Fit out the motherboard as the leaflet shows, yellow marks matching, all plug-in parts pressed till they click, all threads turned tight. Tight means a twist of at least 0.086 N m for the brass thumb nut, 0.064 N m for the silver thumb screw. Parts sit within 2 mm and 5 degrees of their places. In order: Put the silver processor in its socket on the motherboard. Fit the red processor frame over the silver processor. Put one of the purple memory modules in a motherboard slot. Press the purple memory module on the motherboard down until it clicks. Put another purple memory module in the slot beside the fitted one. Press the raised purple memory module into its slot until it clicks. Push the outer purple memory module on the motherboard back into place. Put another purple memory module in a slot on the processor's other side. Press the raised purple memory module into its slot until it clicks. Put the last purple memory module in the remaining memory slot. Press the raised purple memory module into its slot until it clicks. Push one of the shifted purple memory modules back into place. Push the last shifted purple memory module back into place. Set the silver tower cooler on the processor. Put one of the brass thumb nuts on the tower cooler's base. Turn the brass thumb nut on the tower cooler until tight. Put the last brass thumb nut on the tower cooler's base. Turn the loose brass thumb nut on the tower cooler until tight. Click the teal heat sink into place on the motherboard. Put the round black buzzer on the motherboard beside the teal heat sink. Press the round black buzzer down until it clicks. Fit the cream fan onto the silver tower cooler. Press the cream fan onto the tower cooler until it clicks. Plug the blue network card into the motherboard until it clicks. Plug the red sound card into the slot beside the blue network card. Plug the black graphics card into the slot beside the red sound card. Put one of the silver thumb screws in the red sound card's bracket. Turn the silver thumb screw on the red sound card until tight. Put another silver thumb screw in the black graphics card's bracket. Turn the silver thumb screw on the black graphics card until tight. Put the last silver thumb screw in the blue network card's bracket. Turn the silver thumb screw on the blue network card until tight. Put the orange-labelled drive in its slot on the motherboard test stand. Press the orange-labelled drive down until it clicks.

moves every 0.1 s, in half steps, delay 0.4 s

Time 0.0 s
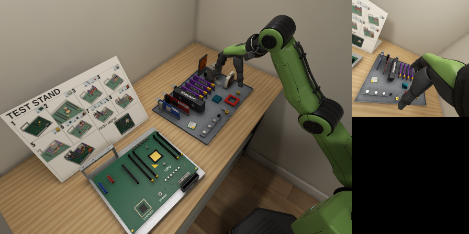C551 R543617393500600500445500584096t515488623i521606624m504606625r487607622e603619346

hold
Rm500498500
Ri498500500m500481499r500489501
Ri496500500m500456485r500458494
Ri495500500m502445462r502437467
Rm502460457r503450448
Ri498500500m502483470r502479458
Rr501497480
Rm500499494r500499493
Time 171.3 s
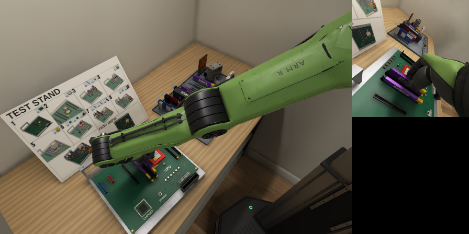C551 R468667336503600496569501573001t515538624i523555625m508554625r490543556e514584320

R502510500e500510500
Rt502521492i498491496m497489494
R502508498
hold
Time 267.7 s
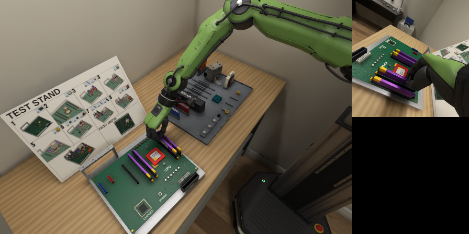C551 R481664359503600491425497434002t514538624i524555626m507556625r490543556e544566401

R500504500
R500506498
R500508498
R500508498
R502508500
R502508500
R502510498
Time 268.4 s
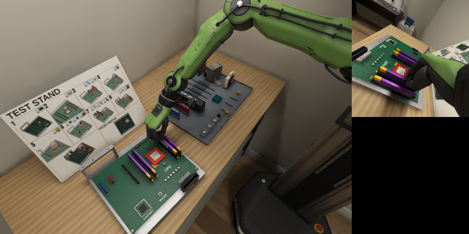C551 R481665359503600491425496434002t514538624i524555626m507556625r490543556e544567401

R502510498
hold
hold
hold
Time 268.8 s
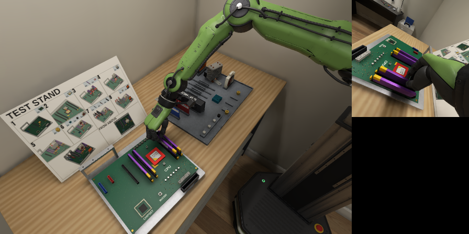C551 R481666359503600491425496434002t514538624i524554626m507556625r490543556e544569401

R502504500
hold
R502504502
hold
hold
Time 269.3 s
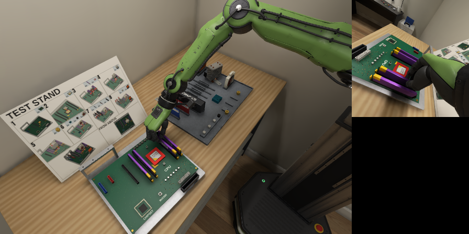C551 R481667359503600491425496434002t514538624i524554626m506556625r490543556e544570401

hold
R502502502
Rt501517493m499490495
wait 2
R500500500500500500500
hold
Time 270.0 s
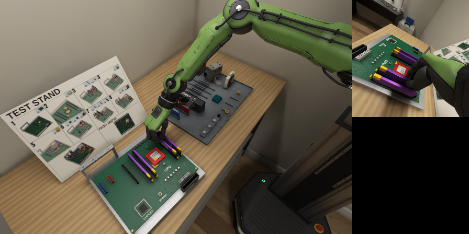C551 R481667359503600491425496434002t514538624i524554626m506556625r490543556e544570401

hold
hold
R500500500
hold
hold
hold
Rt500513495i499494497m499493496
Rt500504499i500498499m500497499
Rt500499500i500501500m500501500
Rt500498500i500502500m500502500
Rt500497500i500503500m500503500
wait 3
R502500498500498500500
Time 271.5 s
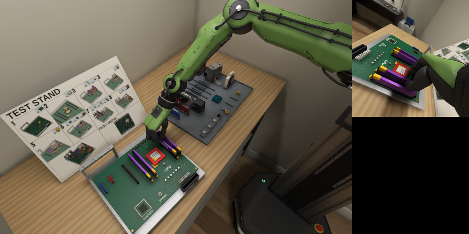C551 R481667359503600491425496434006t515536624i524556626m506557625r490543556e544570401

R511502488502492498500
R521502479502486496500
R529500471496488494500t500498500
R534498468490496490500
R536498466488500489500
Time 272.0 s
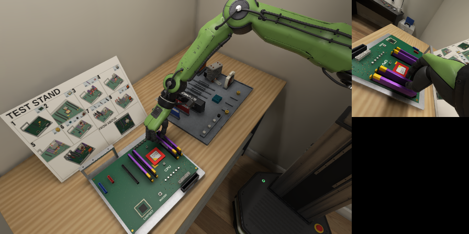C551 R481667359503600491425496434009t515535624i524558625m506559625r490543556e544570401

R532500469490500492500
R519500481
R508498492498500498500
hold
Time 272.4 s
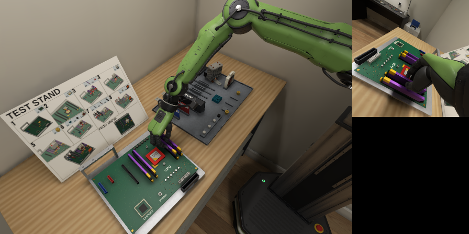C551 R486667353508599489430498429009t515534624i524558625m506559625r490543556e544569400

R500500502t500499500
R500500502t500502501i500495500m500496500r500497510
Rt500503501m500495500
Rt500504500i500494500m500495500
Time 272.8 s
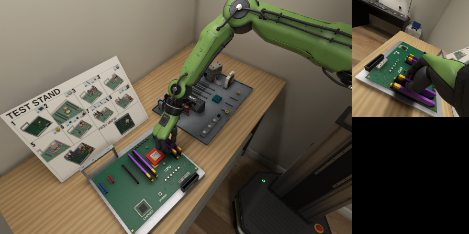C551 R491667349512598485430498429010t515534624i524558625m506559625r490543556e544569401

Rt500506500i499499500m500495500
Rt501509497i498495498m500497498
Rt503525490i496487494m499490494r500500498
Rt505537480i495480490m498483489r500500497
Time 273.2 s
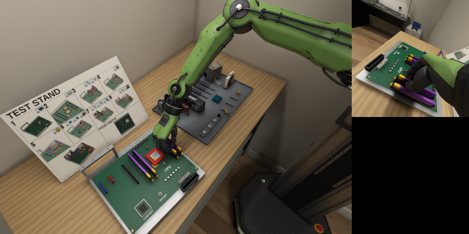C551 R491667349512598485430498429006t515535625i524556626m506556625r490540564e544569401

Rt506539477i495479489m498481488r500500497
Rt506539477i495478489r500500497
Rr500500497
Rt505539478r500500497
Rr500500497
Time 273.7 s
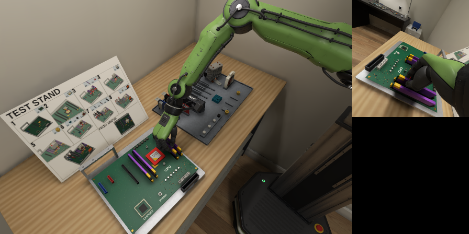C551 R491667349513598485430498429001t515538624i524554626m507554625r490540564e544569401

hold
Rr500501498
hold
R500502500
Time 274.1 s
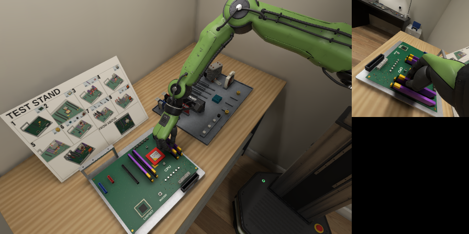C551 R491667349513598485430498429000t515539624i523554626m507554625r490540560e544570401

R500512500r500501499e500512500
R500520500e500520500
R500520500e500518500
Rr500501499
hold
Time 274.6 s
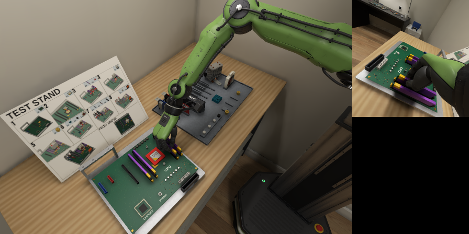C551 R491667349512598485430498429000t515539624i523554626m507554625r490541557e544570401

hold
R504512506500500498500
R504512508498498498500
R506512508
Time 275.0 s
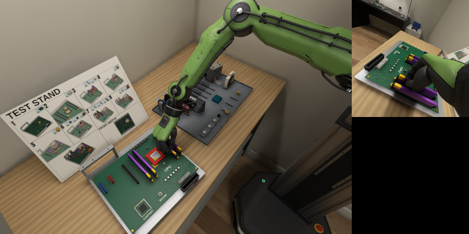C551 R490669348512598485430497429000t515539624i523554626m507554624r490543556e544572401

hold
R506512506500500498500
hold
R504512506
